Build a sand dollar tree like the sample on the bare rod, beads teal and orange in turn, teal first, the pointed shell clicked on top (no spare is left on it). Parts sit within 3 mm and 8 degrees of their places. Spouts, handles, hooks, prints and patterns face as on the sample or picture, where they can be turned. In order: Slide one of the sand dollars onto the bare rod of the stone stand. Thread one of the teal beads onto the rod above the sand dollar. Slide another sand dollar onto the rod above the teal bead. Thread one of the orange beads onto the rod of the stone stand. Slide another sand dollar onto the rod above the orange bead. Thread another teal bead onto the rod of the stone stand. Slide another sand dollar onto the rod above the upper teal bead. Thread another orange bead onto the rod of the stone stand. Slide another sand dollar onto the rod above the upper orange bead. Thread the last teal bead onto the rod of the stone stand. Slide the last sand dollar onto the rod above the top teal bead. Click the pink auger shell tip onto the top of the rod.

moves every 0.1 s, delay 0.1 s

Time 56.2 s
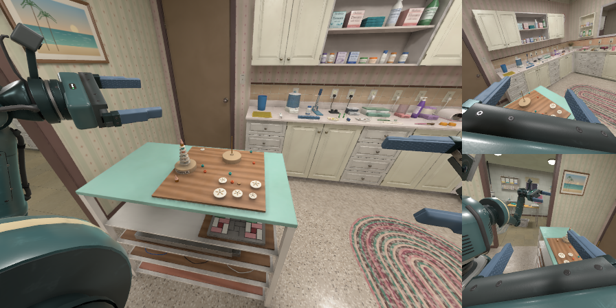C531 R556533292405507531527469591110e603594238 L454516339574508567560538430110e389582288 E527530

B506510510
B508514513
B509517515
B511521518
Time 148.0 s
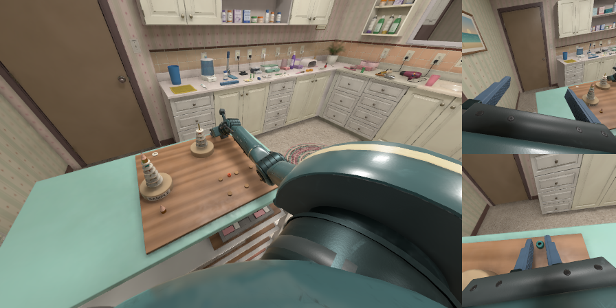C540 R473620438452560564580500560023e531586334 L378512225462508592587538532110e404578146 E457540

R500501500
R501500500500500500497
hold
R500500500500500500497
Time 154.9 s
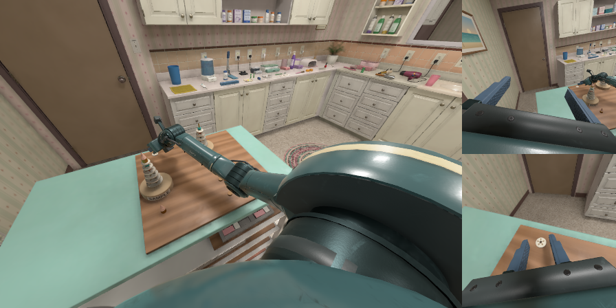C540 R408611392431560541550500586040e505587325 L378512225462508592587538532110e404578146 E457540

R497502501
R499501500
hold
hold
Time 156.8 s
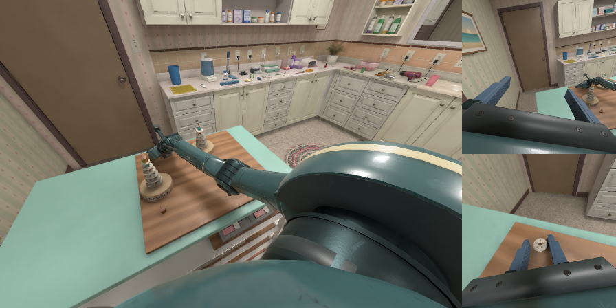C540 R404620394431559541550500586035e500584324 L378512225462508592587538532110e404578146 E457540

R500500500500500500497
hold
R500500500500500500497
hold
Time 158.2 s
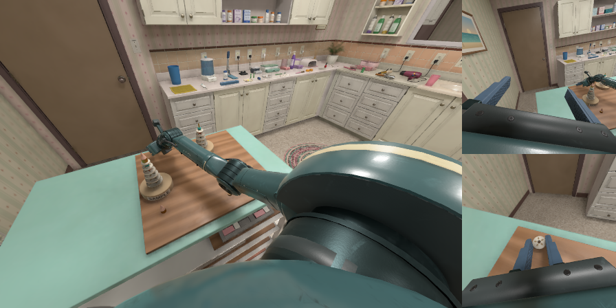C540 R406613394431560541551500586025e502585324 L378512225462508592587538532110e404578146 E457540

R536465502500503500500
R540467502500503500500
R542470502500503500500
R543473502500503500500e528505504
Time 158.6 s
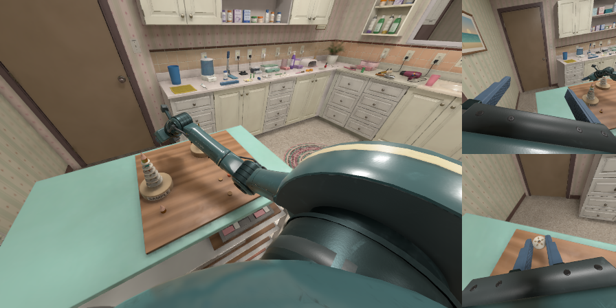C540 R423596395433560545555500583025e518589328 L378512225462507592587538532110e404578146 E457540

R545475502500503500500
R547476502500503500500
R547479503499503500500
R547481503499503500500
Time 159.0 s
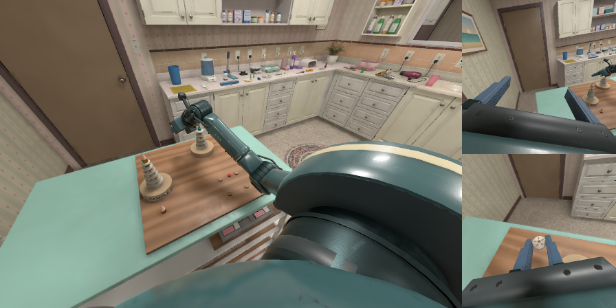C540 R440586395435559548559500581025e528591329 L378512225462507592587538532110e404578146 E457540

R547486503500503500500
R547490503500503500500e531502498
R537495502500503500500
R523498501
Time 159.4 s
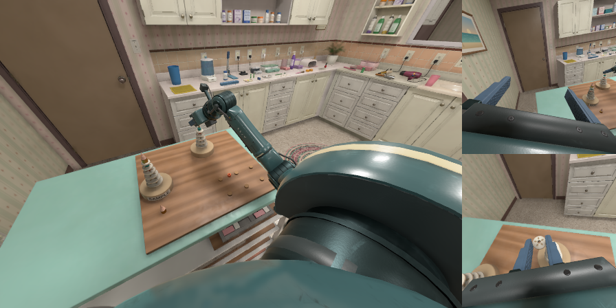C540 R463579397438559551563500578025e544591329 L378512225462508592587538532110e404578146 E457540

R513500501
R506501500
R503501501
hold
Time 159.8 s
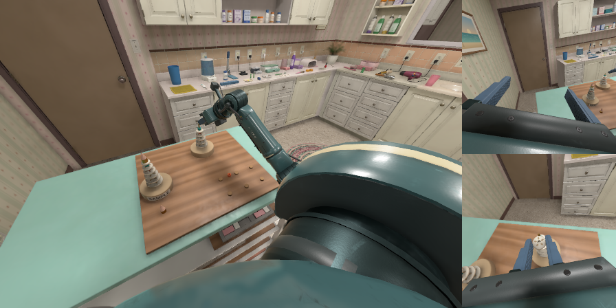C540 R468579397438560551564500577025e547592329 L378512225462508592587538532110e404578146 E457540

hold
hold
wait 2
R494501504
R488502508
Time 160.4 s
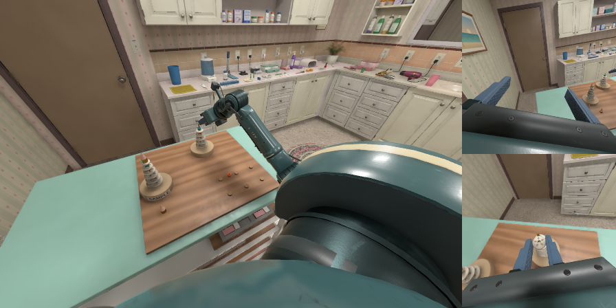C540 R468579397438560551564500577025e548592329 L378512225462508592587538532110e404578146 E457540

R486503509
R488504509
R492506506
R497507502
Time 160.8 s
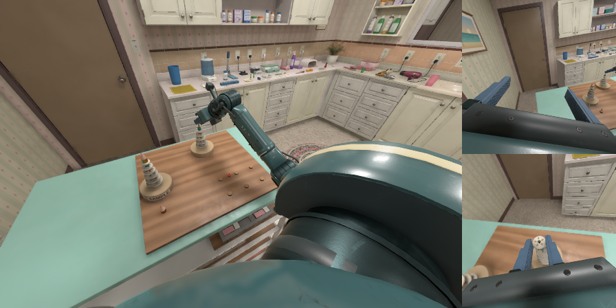C540 R462581401438560551564500577025e542590331 L378512225462508592587538532110e404578146 E457540

R500507500
R500506500
R500504500
hold
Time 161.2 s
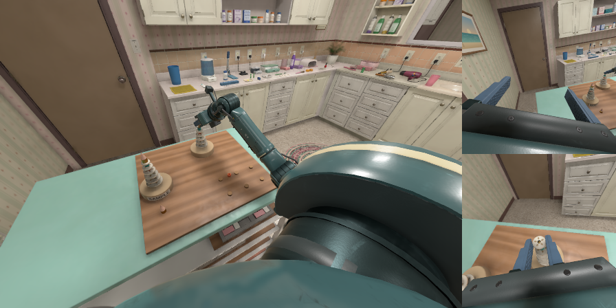C540 R462584401438559551564500577025e543591330 L378512225462508592587538532110e404578146 E457540

hold
hold
R500501500500505500500
R500503500500510500500
R500505500500514499500
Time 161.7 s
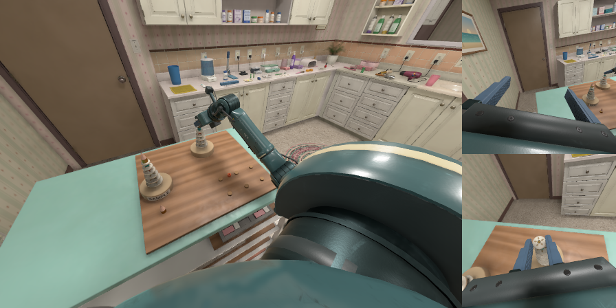C540 R462584401441559554568500574025e542592329 L378512225462508592587538532110e404578146 E457540

R500506500500516499500
R500505500500512500500
R500503500e499501499
R500503500500502500500e505497502
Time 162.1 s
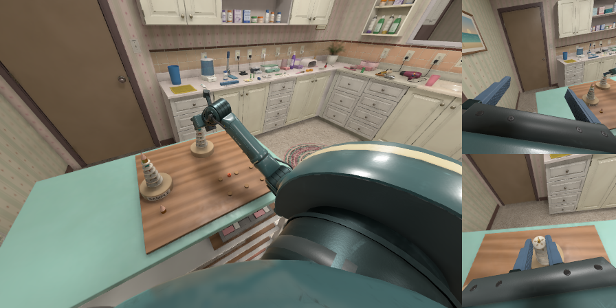C540 R462586401452560564580500560025e539594327 L378512225462508592587538532110e404578146 E457540

R500503500500501500514e507496503
hold
hold
hold
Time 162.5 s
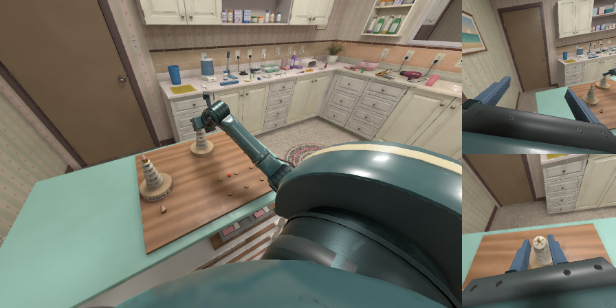C540 R462587401453560565581500559039e541593328 L378512225462508592587538532110e404578146 E457540

hold
hold
R503497496500499500500
R507494490500498500500
R508492481500497500500
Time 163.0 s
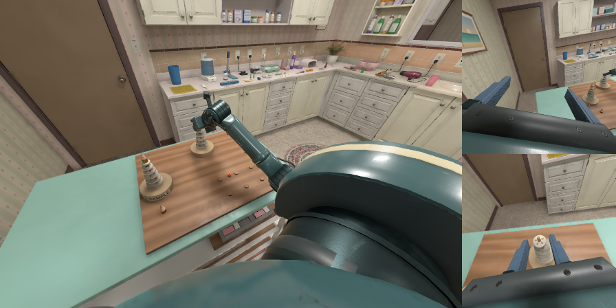C540 R464586399452560564580499560039e543593328 L378512225462508592587538532110e404578146 E457540

R507491473499494499490
R501492466498490497500
R494493461496486496500
R488496459496484495500
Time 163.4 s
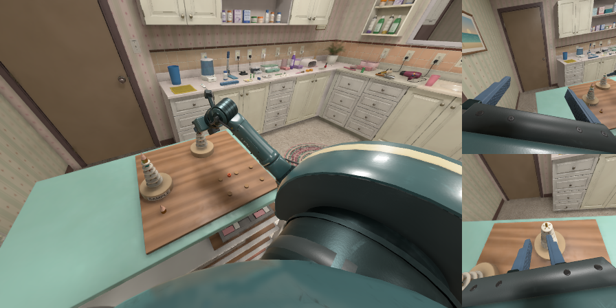C540 R465583387447562557573499569029e547594327 L378512225462507592587538532110e404578146 E457540

R486498459496483495500
R485501458496483495500e494500502
R485503459496483495500e492501501
R486506460496484496500e493501500
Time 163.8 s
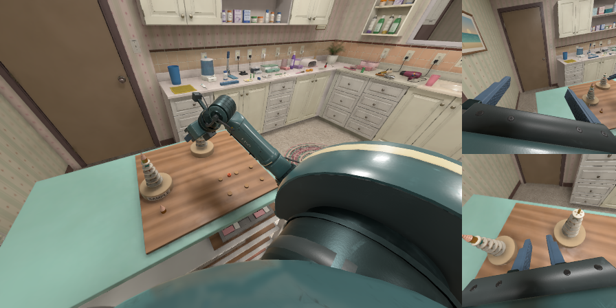C540 R459582369440570539553498585029e547592328 L378512225462508592587538532110e404578146 E457540

R486509460496484496500e495503497
R486514458498484499500e498508492
R485517456499484502500e503513487
R486521456500484503500e505515484
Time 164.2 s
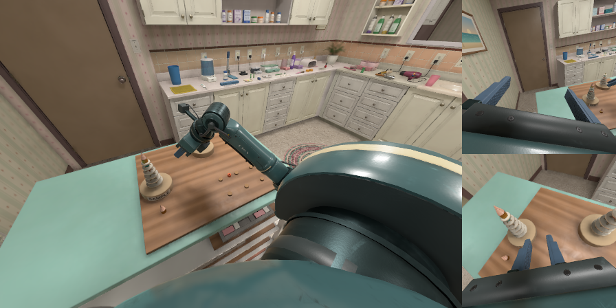C540 R453587351435573521531500595029e545594326 L378512225462508592587538532110e404578146 E457540

R486522457500484503500
R486525459500485503500
R487527460500485503500
R488526463500486503500
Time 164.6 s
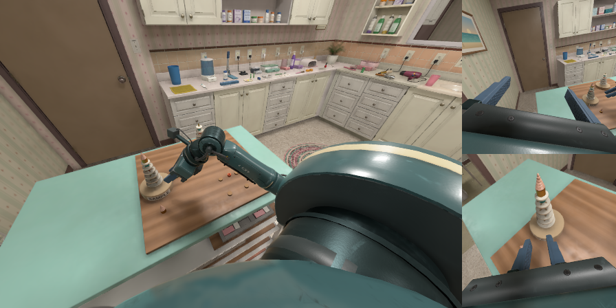C540 R447598332429570505508501600029e547601319 L378512225462508592587538532110e404578146 E457540

R490524467500487503500
R493517477500491502500
R496510487500495501500
R498504494
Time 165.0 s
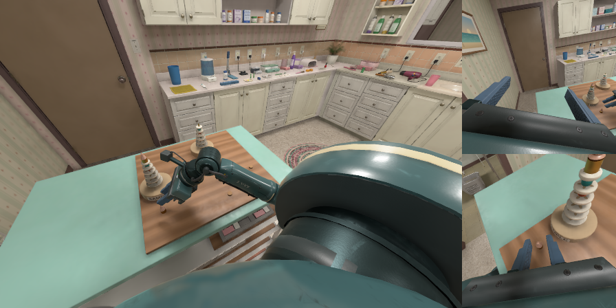C540 R443606319426567493492501600029e549604314 L378512225462508592587538532110e404578146 E457540

R499502497500499500500
hold
hold
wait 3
R499504500500500500497
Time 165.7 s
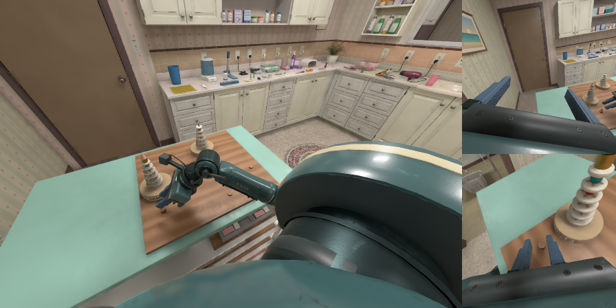C540 R443607318426567492490501600029e549605313 L378512225462508592587538532110e404578146 E457540

R497510500
R494517499
R493522499
R495521500
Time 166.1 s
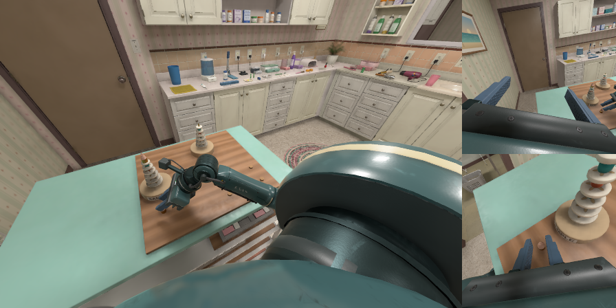C540 R441612318426567492490501599026e549606312 L378512225462508592587538532110e404578146 E457540

R498517500
R499512500e501504493
R500507500
R500504500
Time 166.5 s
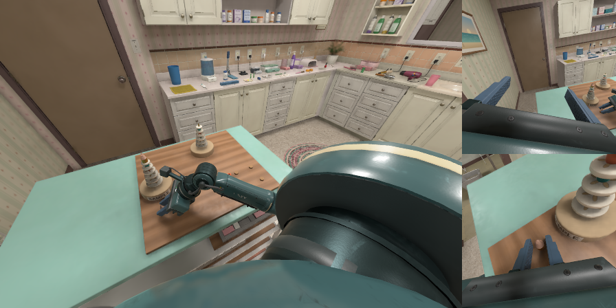C540 R440619318426567492490501599026e550608308 L378512225462508592587538532110e404578146 E457540

hold
hold
R500500500500500500497
hold
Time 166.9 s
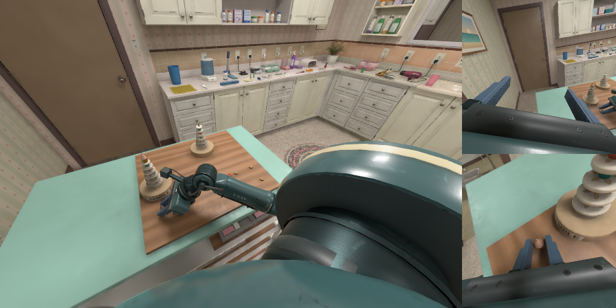C540 R440620318426567492490501599023e550608308 L378512225462508592587538532110e404578146 E457540

R500500500500500500497
hold
R500499500500500500497
hold
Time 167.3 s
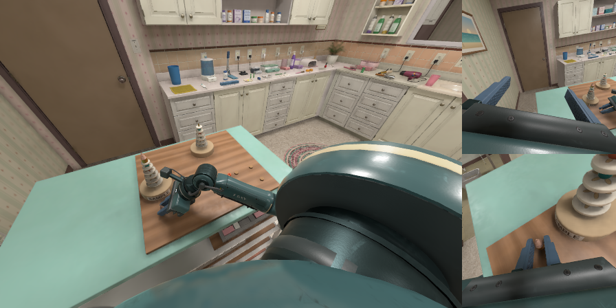C540 R440620318426567492490501599017e550608308 L378512225462508592587538532110e404578146 E457540

R500500500500500500497
hold
R500499500500500500497
R500493500
R501486502500502500497
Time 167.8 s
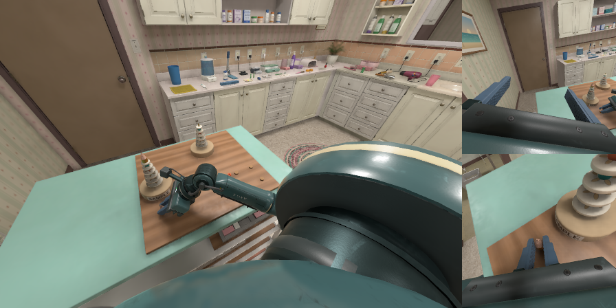C540 R440619318426567492490501599017e550608308 L378512225462508592587538532110e404578146 E457540

R504480511500505500500
R508475522500507501500
R512475534500509502500
R515477543501511502500
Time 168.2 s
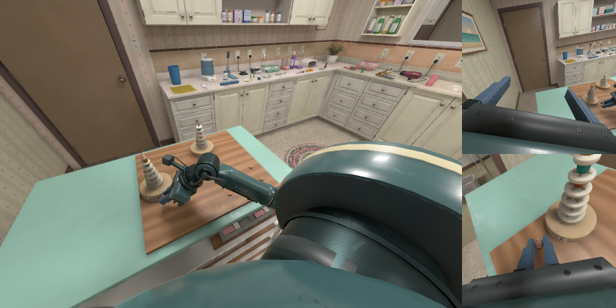C540 R443609327425566500500501600017e551605312 L378512225462508592587538532110e404578146 E457540

R516479546501512503500
R516480547500512503500
R516480547500512502500e504493508
R517480547501512502500
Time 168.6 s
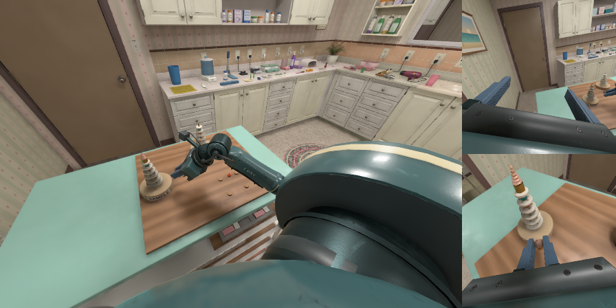C540 R450600347424563514518500598017e554601317 L378512225462507592587538532110e404578146 E457540

R517480547500513501500
R517481546500512500500
R516480547500512499500
R516480547499512498500
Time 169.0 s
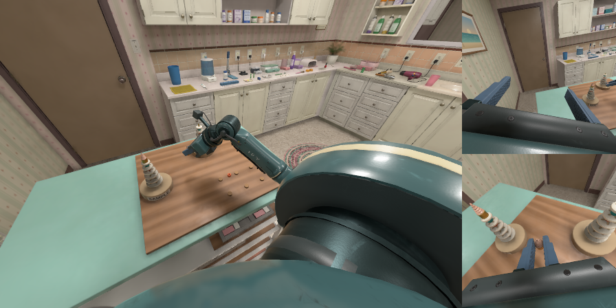C540 R457592366427563526534500594017e554598321 L378512225462508592587538532110e404578146 E457540

R517480547499512497500
R517480546499512497500e490485517
R516481544499512498500
R514483539499511498500
